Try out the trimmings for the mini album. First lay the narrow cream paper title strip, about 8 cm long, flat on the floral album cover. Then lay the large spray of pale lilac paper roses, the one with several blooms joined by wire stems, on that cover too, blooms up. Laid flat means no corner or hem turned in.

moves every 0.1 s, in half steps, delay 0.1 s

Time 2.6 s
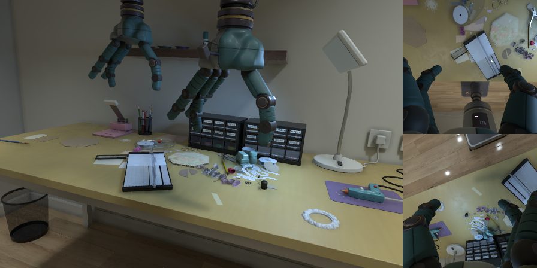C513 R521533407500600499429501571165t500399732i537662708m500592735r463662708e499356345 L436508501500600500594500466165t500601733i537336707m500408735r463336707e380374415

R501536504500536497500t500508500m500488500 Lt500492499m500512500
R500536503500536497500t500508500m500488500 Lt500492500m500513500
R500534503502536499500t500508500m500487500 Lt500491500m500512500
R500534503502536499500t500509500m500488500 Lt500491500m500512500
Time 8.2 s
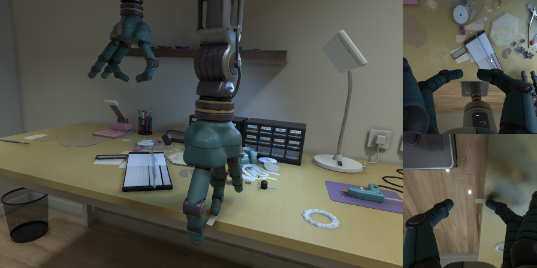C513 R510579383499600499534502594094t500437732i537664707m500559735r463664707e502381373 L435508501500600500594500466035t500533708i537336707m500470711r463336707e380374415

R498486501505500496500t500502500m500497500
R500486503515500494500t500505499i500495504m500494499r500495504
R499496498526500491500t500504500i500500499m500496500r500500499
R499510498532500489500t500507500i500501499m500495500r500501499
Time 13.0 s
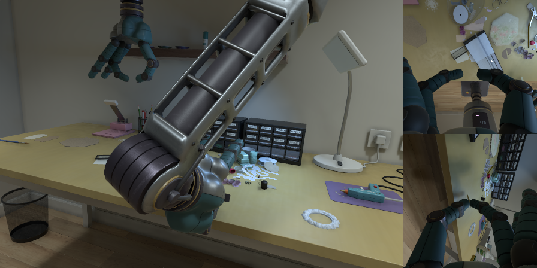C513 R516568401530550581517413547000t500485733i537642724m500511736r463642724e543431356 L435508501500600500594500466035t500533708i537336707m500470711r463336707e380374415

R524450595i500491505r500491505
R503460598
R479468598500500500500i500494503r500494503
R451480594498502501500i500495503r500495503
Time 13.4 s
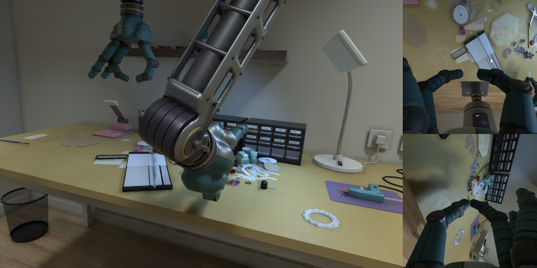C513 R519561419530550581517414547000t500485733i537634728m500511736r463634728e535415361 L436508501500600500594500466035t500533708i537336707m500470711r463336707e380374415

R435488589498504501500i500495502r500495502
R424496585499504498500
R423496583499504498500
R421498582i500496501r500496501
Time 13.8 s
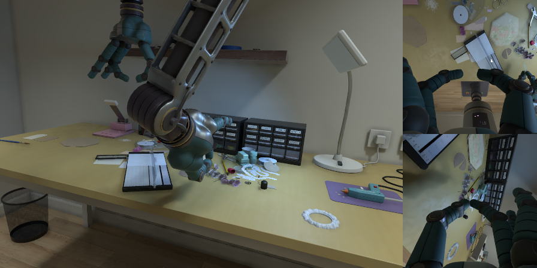C513 R504560440532552579519414548000t500485733i537628731m500511736r463628731e524414375 L435508501500600500594500466035t500533708i537336707m500470711r463336707e380373415

R421496582498502501500
R423498583498502501500i500497501r500497501
R423496583498502501500
R423498581498502501500
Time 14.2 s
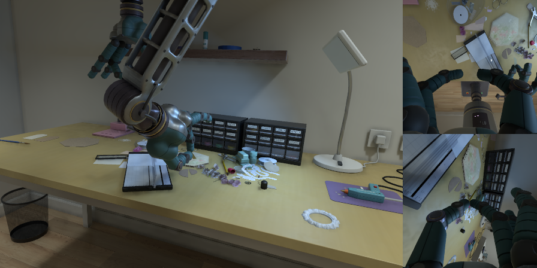C513 R490560456534553578521415548000t500485733i537624732m500511736r463624732e510415387 L435508501500600500594500467035t500533708i537336707m500470711r463336707e380373415

R424496582498502501500
R427498583498502501500t500511496e441512542
R431498585498502501500e449514536
R453504588
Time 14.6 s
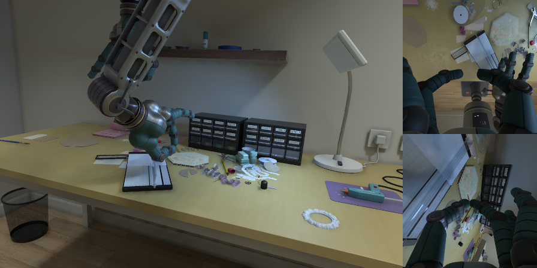C513 R473560476536554576523416549000t500485733i537624732m500511736r463624732e497417396 L435508501500600500594500467035t500533708i537336707m500470711r463336707e380373415

R480512590498500501500
R507516582
R522516569
R530516553e513528500
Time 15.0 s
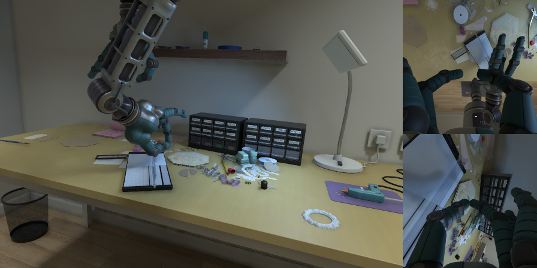C513 R471564492537555575523416550000t500485733i537624732m500511736r463624732e491421400 L435508501500600500594500467035t500533708i537336707m500470711r463336707e380373415

R527512542
R517506522
hold
hold
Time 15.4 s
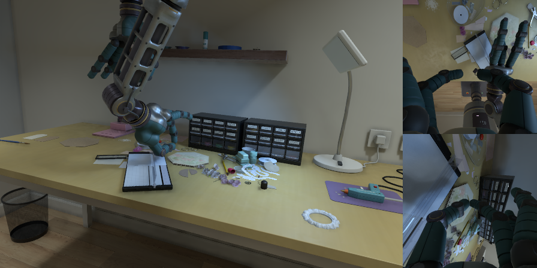C513 R475566501536555575523416550000t500485733i537624732m500511736r463624732e492424400 L435508501500600500594500467035t500533708i537336707m500470711r463336707e380373415

hold
hold
R503498498
R503498498
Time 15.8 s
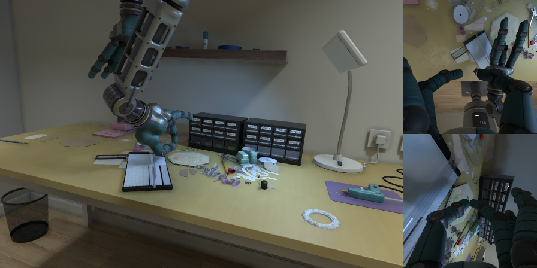C513 R476566500536555576523416550000t500485733i537624732m500511736r463624732e493424400 L435508501500600499594500466035t500533708i537336707m500470711r463336707e380373415

hold
R500496497
R500496497
hold
R502500503
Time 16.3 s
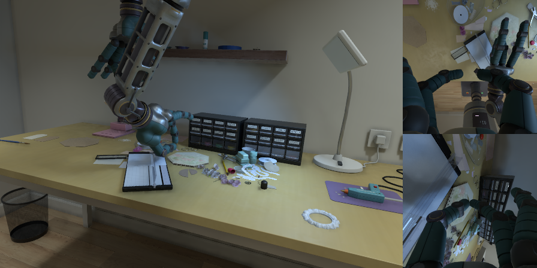C513 R476566500536555576523416550000t500485733i537624732m500511736r463624732e493424400 L435508501500600499594500466035t500533708i537336707m500470711r463336707e380373415

R510508517
R515514526
R514514529
R512512523t500510496i500502499m500486494r500502499
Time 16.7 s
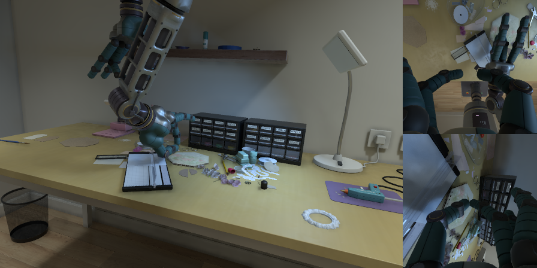C513 R478570505536555576523416550000t500485733i537624732m500511736r463624732e493427401 L435508501500600500594500466035t500533708i537336707m500470711r463336707e380373415

R508512514498500501500t500503497i500515492m500495496r500515492
R504512505494500502500t500493498i500527485m500507498r500527485
R500506500491500504500t500489499i500531481m500512499r500531481
R502500499489500506500t500487500i500526482m500514500r500526482
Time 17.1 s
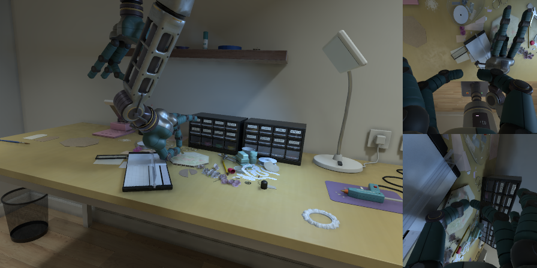C513 R480573507535558574524419553007t500481731i537649719m500516734r463649719e492428401 L435508501500600500594500466035t500533708i537336707m500470711r463336707e380373415

R503498500486500508500t500492501i500515488m500509501r500515488
R503498500483500508500t500497500m500503500
R501496502485500506500
R497496500488500507500
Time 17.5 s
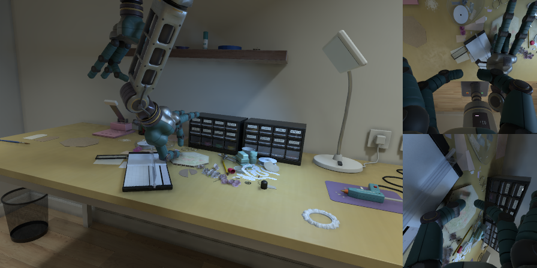C513 R480573507532567567528426561022t500473732i537663707m500524735r463663707e492423400 L435508501500600499594500466035t500533708i537336707m500470711r463336707e380373415

R495496494491500504500
R494494485494500502500e503496498
R490496480495500504500
R490494477497500502500
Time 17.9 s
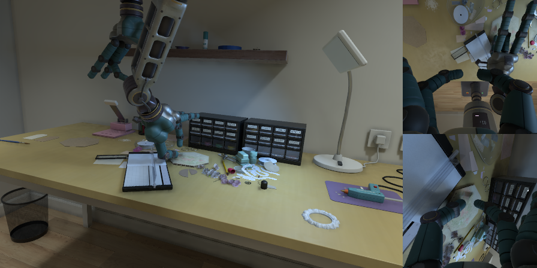C513 R479573504530572563531430565022t500474732i537664707m500524734r463664707e492420399 L435508501500600499594500466035t500533708i537336707m500470711r463336707e380373415

R488488474497500502500
R489484476496500501500
R493488488
hold
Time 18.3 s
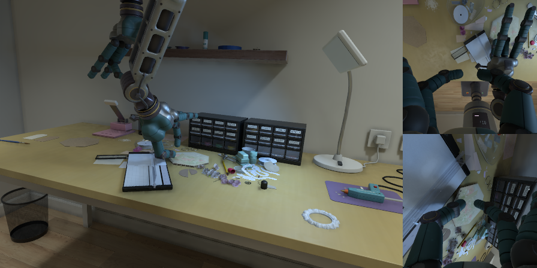C513 R477571501529573562531431566022t500474732i537664707m500524734r463664707e492416398 L435508501500600499594500466035t500533708i537336707m500470711r463336707e380373415

hold
R502496499
hold
hold
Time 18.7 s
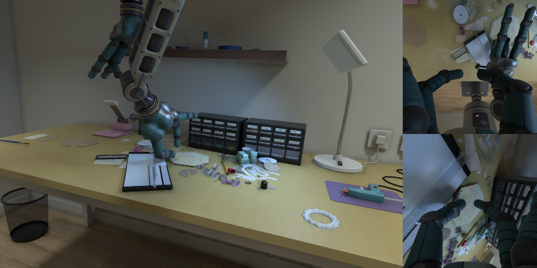C513 R477572501529573562531432566022t500474732i537664707m500524734r463664707e492416398 L435508501500600499594500466035t500533708i537336707m500470711r463336707e380373415

R498494497
hold
hold
R499496498
hold
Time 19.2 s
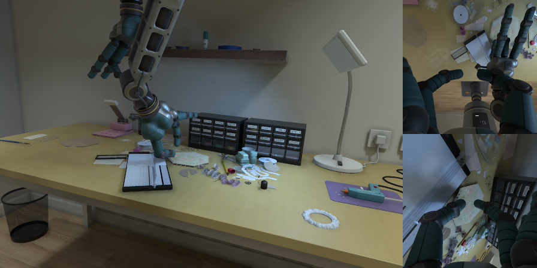C513 R476571501529573562531432566022t500474732i537664707m500524734r463664707e492416398 L435508501500600499594500466035t500533708i537336707m500470711r463336707e380373415

R499494498
R495468486
R491434472
R501410454
R518410441498500501500e526420451 L499496496
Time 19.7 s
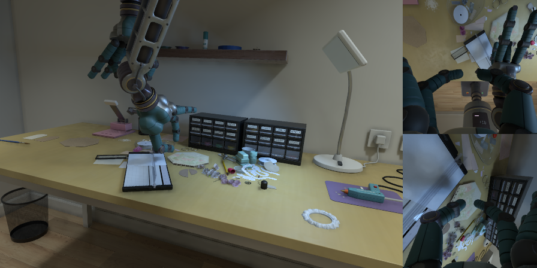C513 R476558494529573562531431566022t500474732i537664707m500524734r463664707e493405394 L435508501500600499594500466035t500533708i537336707m500470711r463336707e380373415

R547430432e544434442 L517506492502512499500
R570456427498498501500e554450439 L539520488503528498500
R583472425e557460437 L551530484504538495500
R587474422497498500500e559464433 L551530484504540495500
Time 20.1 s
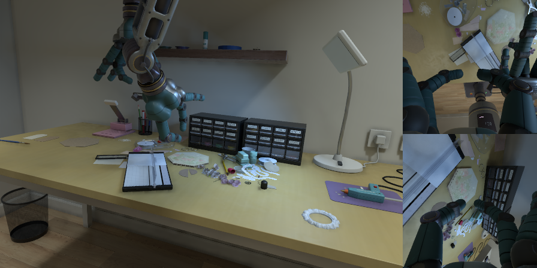C513 R490549479528573562530432567022t500474732i537664707m500524734r463664707e503392380 L443513499502600501585499448035t500533708i537336707m500470711r463336707e381375416

R586474421e557466430 L548528484505538494500
R584474422497498500500e553466428 L548526484505538494500
R584474422e549468426 L548526484505538494500
R585472423498500501500 L549526486504538495500
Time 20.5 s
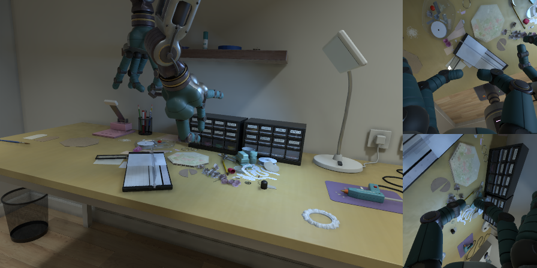C513 R506545465527574562529432568022t500474732i537664707m500524734r463664707e515385364 L453518496505600502569498428035t500533708i537336707m500470711r463336707e384379418

R585474423497500502500 L549528486502538493500
R585474423 L549528486502538493500
R584474422497498500500 L546528485504536492500
R584474422 L546526485505536494500
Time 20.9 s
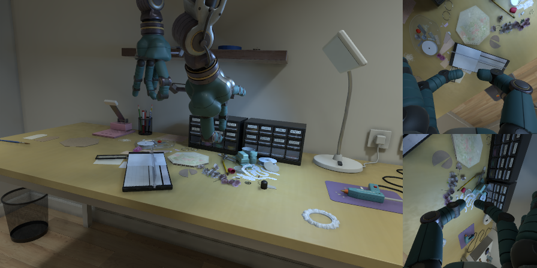C513 R524540449525575561528434569022t500474732i537664707m500524734r463664707e523377346 L464525493509600502545498411035t500533708i537336707m500470711r463336707e386385421

R584474422498498501500e529480413 L545526486505538494500
R582474423e527482412 L548528487504538492500
R582474423498500501500e521482414 L548528487502538493500
R581474424e516484415 L546528485502536493500
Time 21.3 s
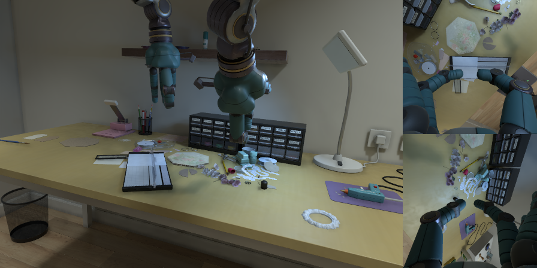C513 R544535431524576561528435570022t500474732i537664707m500524734r463664707e527372326 L476533490513599500514499401035t500533708i537336707m500470711r463336707e389391425

R582474423498498501500e513488415 L546528488505536494500
R581472424e513492415 L545528486505536494500
R579474428500498500500e513496418 L546526485504538492500
R572476433e514504422 L548526487502538493500
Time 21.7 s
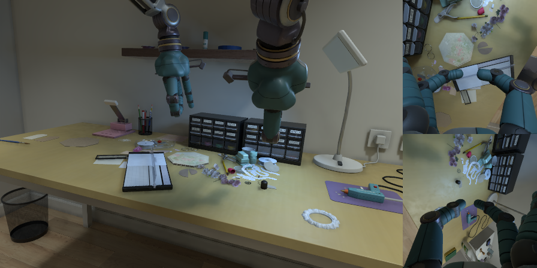C513 R559530417523576561527435571022t500474732i537664707m500524734r463664707e529368307 L485538488516599499488501401035t500533708i537336707m500470711r463336707e392400428

R564480442500500500500e514508429 L548528487504536495500
R554480449500500500500e513510438 L548530487505536494500
R536486468e511510462 L544530489505538494500
Re508510487 L540532490504538492500
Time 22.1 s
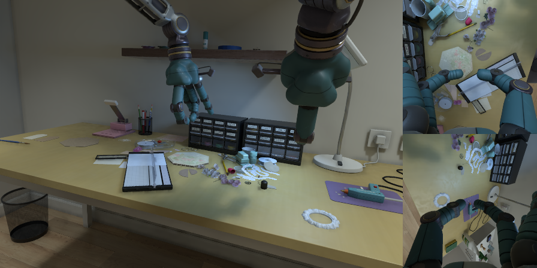C513 R570527407522577560526436572022t500474732i537664707m500524734r463664707e531369293 L496545485518598496460503408035t500533708i537336707m500470711r463336707e397410430

L536540491504534492500
L533548490504528495500
L530562490502518496500
L521576492
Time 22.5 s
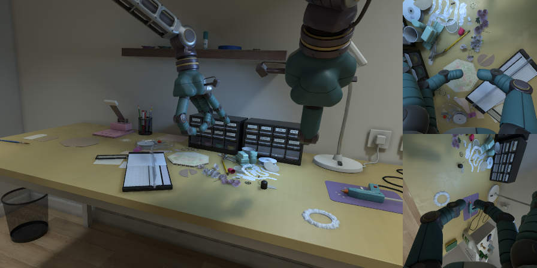C513 R571527407522577560527436572022t500474732i537664707m500524734r463664707e531369293 L504556483520598492441505419035t500533708i537336707m500470711r463336707e403423432

R498496497 L509580496
L503570498
L499554498
L499542498503498498500
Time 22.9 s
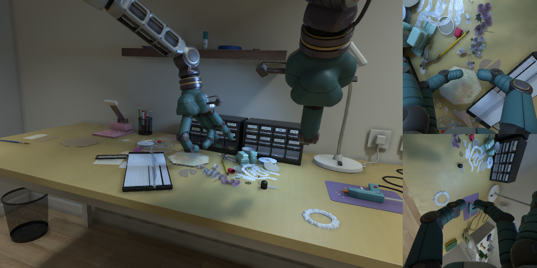C513 R571527407522577560527436572022t500474732i537664707m500524734r463664707e530369293 L506572483520598492441505419035t500533708i537336707m500470711r463336707e406435432

R497496500 L497524500
hold
hold
hold
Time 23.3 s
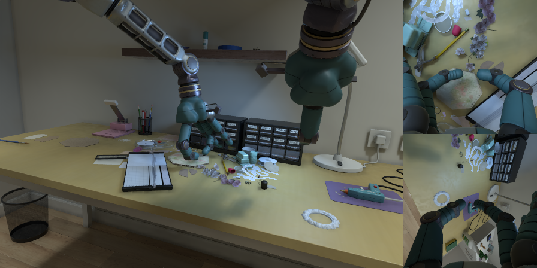C513 R571527407522577560527436572022t500474732i537664707m500524734r463664707e531369293 L506575483521598493442507419035t500533708i537336707m500470711r463336707e406436432

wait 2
R497496500
R496496501
hold
R496496498
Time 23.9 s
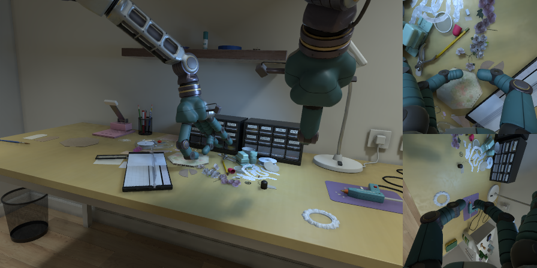C513 R570527407522577560527436572022t500474732i537664707m500524734r463664707e531369294 L506575483521598493442507419035t500533708i537336707m500470711r463336707e406436432

hold
hold
L499512498500498500500
L502526499
L500534497500498500500
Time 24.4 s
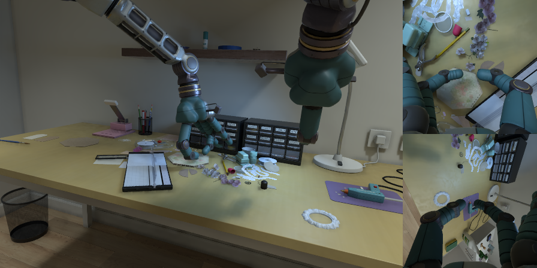C513 R570527407522576560527436572022t500474732i537664707m500524734r463664707e531369293 L506577483521598493442507419035t500533708i537336707m500470711r463336707e408439432

L500528500502498499500
L497522500
L497518500
L496516498
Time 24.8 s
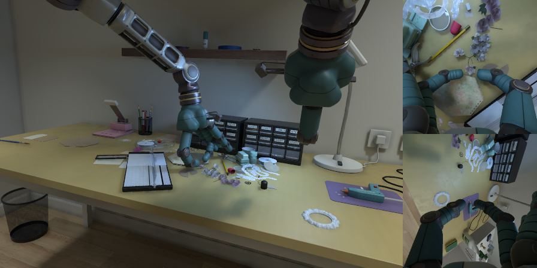C513 R570527407522577560527436572022t500474732i537664707m500524734r463664707e530369293 L506584483521598493443507418035t500533708i537336707m500470711r463336707e409444431

L496512498
L497504500
hold
hold
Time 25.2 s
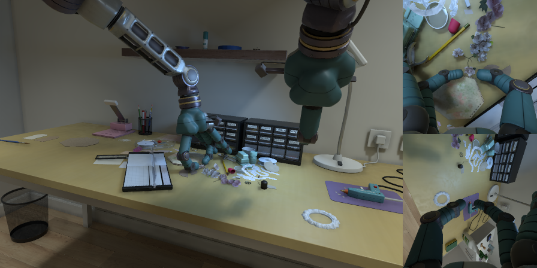C513 R570527407522577560527436572022t500474732i537664707m500524734r463664707e531369293 L506586483521598493443507418034t500532707i537336707m500470711r463336707e409445431

L498504497
L498506497
Lt500501502
L497506500
Lt500502503
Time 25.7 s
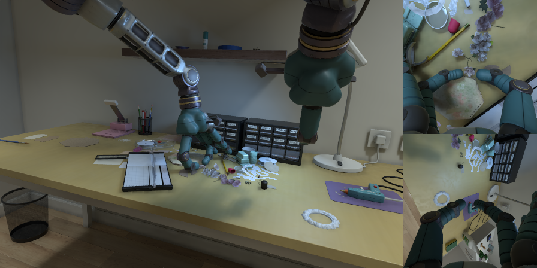C513 R570527407522577560527436572022t500474732i537664707m500524734r463664707e531369294 L506586483521598493443506418034t500532706i537336707m500470711r463336707e409446431

hold
Lt500502503
L498504497
L498502497t500499502m500503500
Lt500496501m500505500
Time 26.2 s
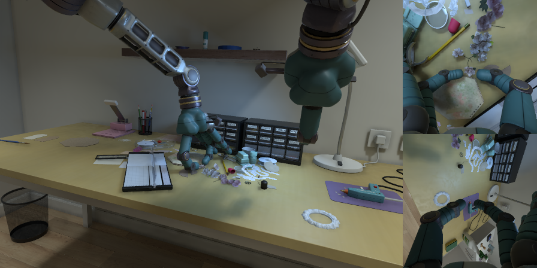C513 R570527407522577560527436572022t500474732i537664707m500524734r463664707e531369294 L506586483520598493443506418033t500532707i537336707m500470711r463336707e409445431

Lm500505500
Lt500497501m500505500
L497500500t500498501m500505500
Lt500498501m500505500
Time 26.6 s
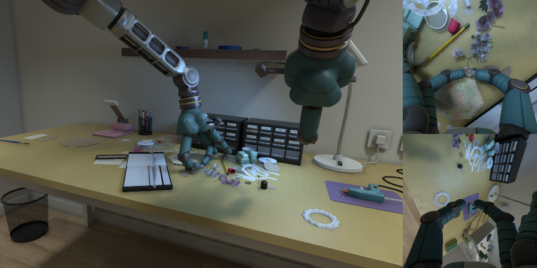C513 R570527407522577560527436572022t500474732i537664707m500524734r463664707e531369294 L506586483521598493443507418022t500527707i537336707m500477711r463336707e409445431

Lt500497501m500501500
Lt500501500i500501501m500502499r500501501
L496500498t500500499i500506505m500504497r500506505
L496490498i500510508r500510508
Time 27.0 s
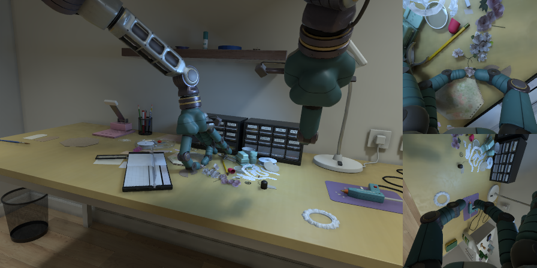C513 R570527407522577560527436572022t500474732i537664707m500524734r463664707e531369293 L506586483521598494443507418021t500527707i537338708m500477711r463338708e409445431

L496476498t500499500i500511509m500506498r500511509
L497458500t500498500i500510508m500505498r500510508e492484503
L496448501i500510507r500510507
L491450504500492500500m500502499
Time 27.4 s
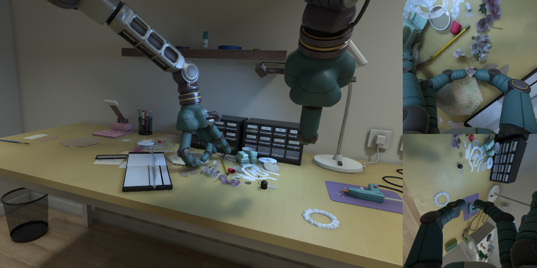C513 R570527407522577560527436572022t500474732i537664707m500524734r463664707e531369293 L506580483521598494443507418021t500528708i537351719m500479710r463351719e407439432

L486458511500484500500t500498499i500503502r500503502
L482472513499474498500i500503501r500503501
R497496500 L479484516499468498500i500502501r500502501
L476492518500464497500
